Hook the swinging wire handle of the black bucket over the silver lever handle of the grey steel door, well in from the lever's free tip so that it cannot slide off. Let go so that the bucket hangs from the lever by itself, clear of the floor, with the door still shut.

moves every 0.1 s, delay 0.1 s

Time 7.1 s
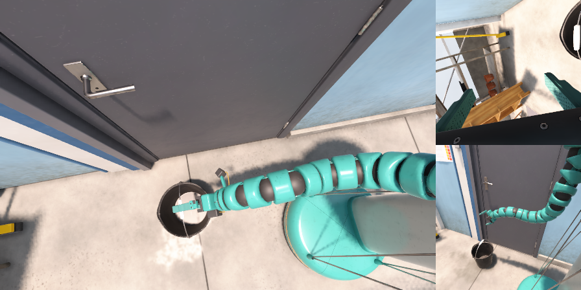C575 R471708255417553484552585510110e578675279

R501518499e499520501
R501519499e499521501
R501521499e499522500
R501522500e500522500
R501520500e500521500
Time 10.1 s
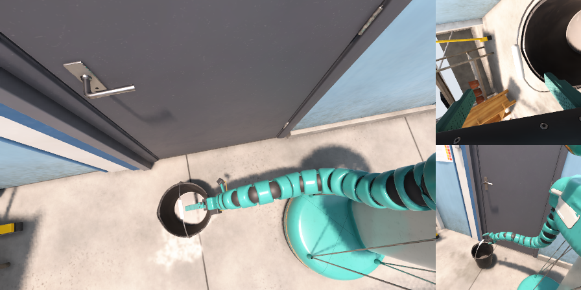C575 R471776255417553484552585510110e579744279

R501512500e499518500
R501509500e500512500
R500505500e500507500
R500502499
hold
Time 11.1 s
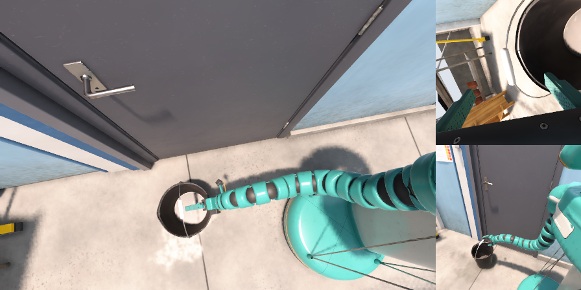C575 R469784255417553484552585510110e577752278

R471516495
R469520495501501500466
R469517495
R475517495500501500487
R481511497
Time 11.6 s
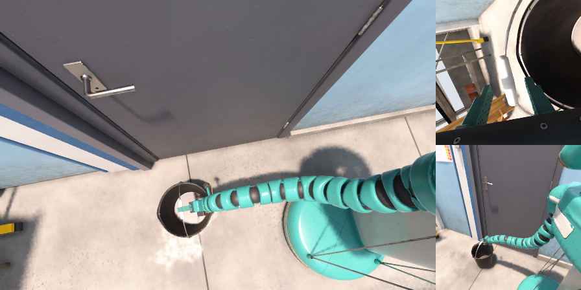C575 R454793253417553484552585510052e562749271

R487507498
R493503499
hold
hold
R501498499500500500460
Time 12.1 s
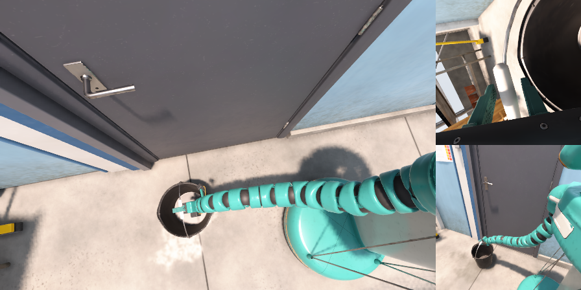C575 R447797252417553485552585510040e554747267

hold
hold
hold
hold
hold
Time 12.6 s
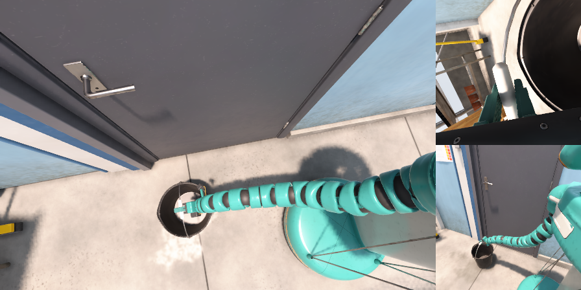C575 R447797252417553485552585510020e554747267

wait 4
R500497499
hold
hold
hold
R500490500
R500480501
R501468502
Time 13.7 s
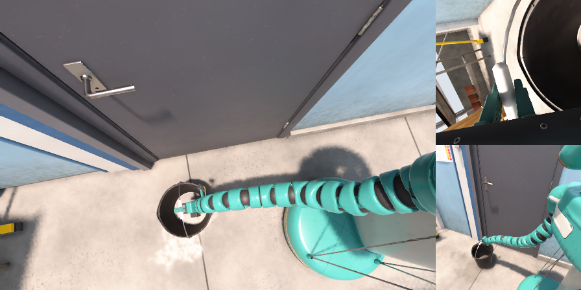C575 R447796252417553485552585509020e554747268

R502457505
R503448507
R502443509
R502441512
R503442512500499502500
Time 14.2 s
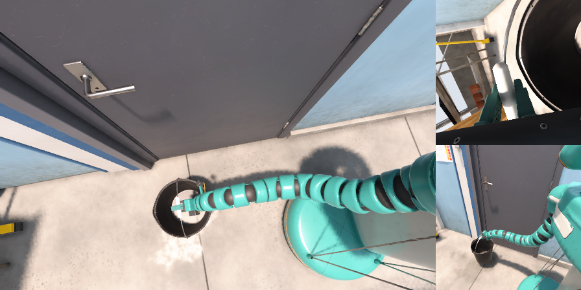C575 R448774255417554485553584510020e556741275

R504442515
R503442516
R504443516
R504444518500500501500e493478516
R503442518e492476516
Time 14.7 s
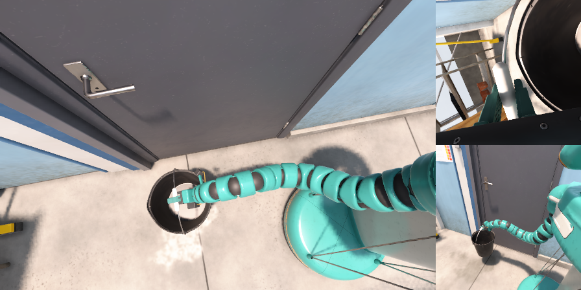C575 R450745262417553485552585510020e555729285

R503441519499500502500
R504442518
R505444519500499501500
R504442519500499502500
R505443519
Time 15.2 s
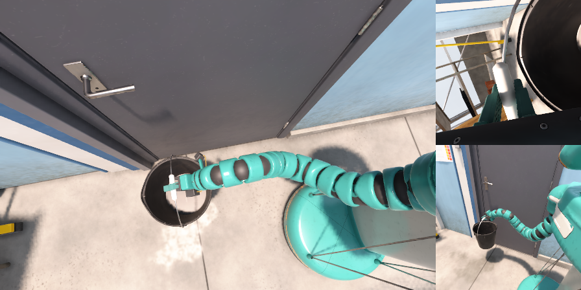C575 R452716272416552484551586510020e550715294

R504443519
R504442519
R505442519500500502500
R505442518
R505442517
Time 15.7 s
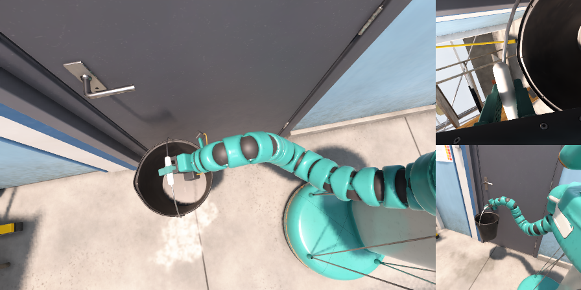C575 R455684284415551484550586509020e542692305

R505443516500499501500
R504442516
R504443516
R505443514500500502500e502449517
R505441514
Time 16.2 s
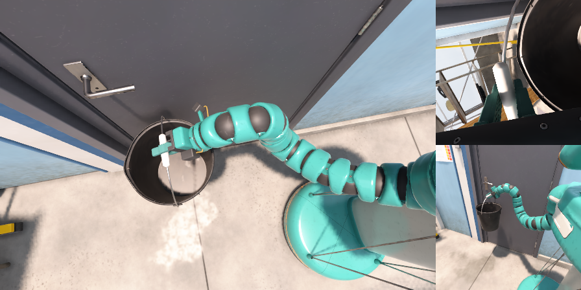C575 R456658292416551483550586510020e537672311

R505438514
R505439511
R503447506
R502452504
R502463502
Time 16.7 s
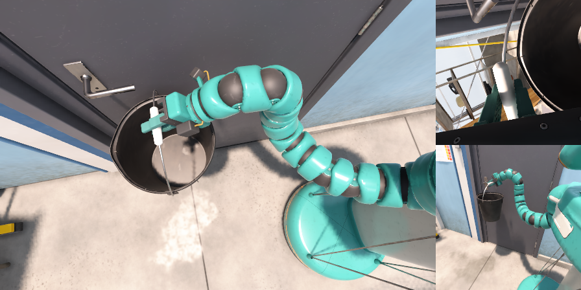C575 R458629298415550483549587510020e536645313

R502476501
R502487500
hold
R501498499500500501500
hold
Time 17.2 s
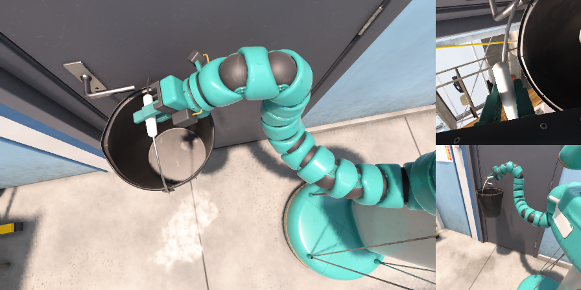C575 R458618299415549483548587510020e534636310

hold
hold
hold
R502499499
hold
hold
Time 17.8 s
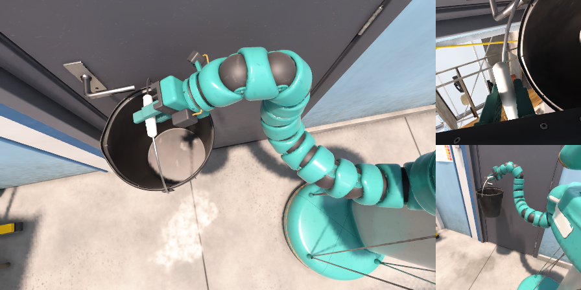C575 R458618299414549483548587510020e535636310

hold
R498497501
R493496503
R486496505
R480497505500500499500
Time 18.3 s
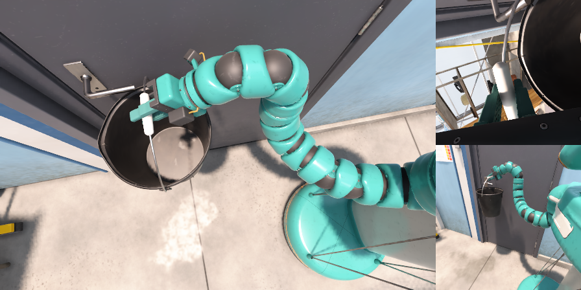C575 R456617300414549483548587510020e534636310

R475498501500500498500
R473497497
R472497495501501499500
R472499494501501498500
R472501493501501498500
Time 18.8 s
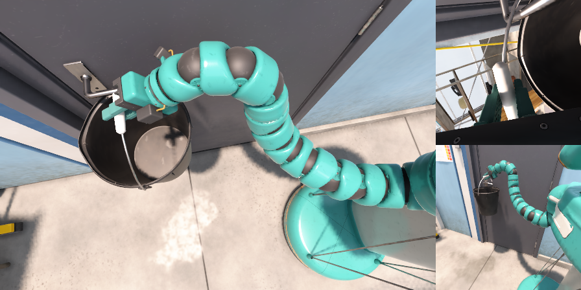C575 R441618300416552483551585511020e526630303

R474504495501501498500
R480510496
R486515499500501499500
R493516499500500499500
R498513500
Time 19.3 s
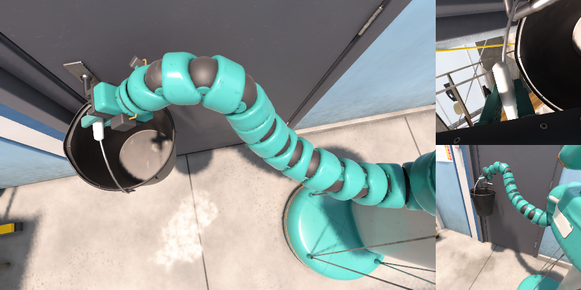C575 R429624298418555484554584511020e521626298

R501509500
R501506500
hold
R502498499
hold
hold
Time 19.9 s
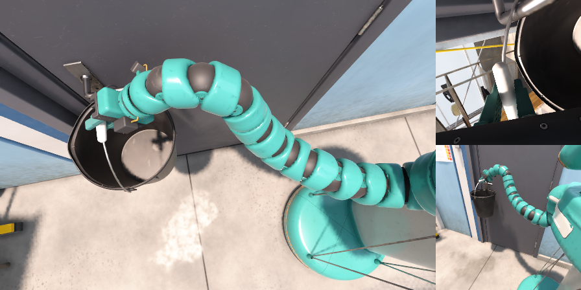C575 R429628299418555484554583511020e520631298

R501498499500500500530
hold
hold
hold
hold
hold
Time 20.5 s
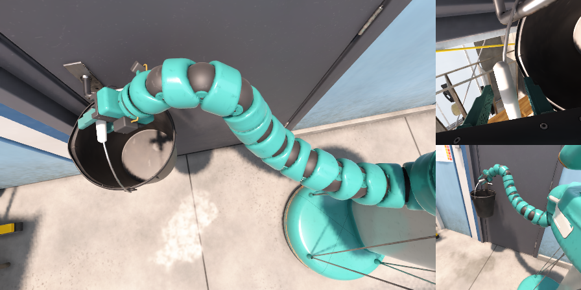C575 R429628299418555484554583511050e520631298

R502499499500500500540
R506496500500500500540
R512491501500500501530
R521485501500500502500
R529481499499500502500
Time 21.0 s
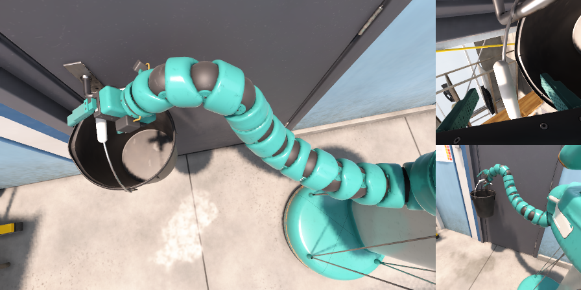C575 R431627299418555484554584511100e521631299

R535478498499500502500
R538477496499500503500
R536479494
R532482493500500502500
R525485493
